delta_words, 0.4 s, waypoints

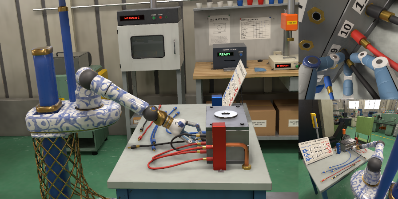R 188 642 1671, 85 51 -13, -51 86 6, 11, tips 0 -16 144, 11 6 145, -11 6 145. Base. Camera 1525, -2 26 97, 100 6 0

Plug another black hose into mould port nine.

R left 5 up 19 away 2 tipaway 0 open 23t500492503i514509502m490506502 B500500500
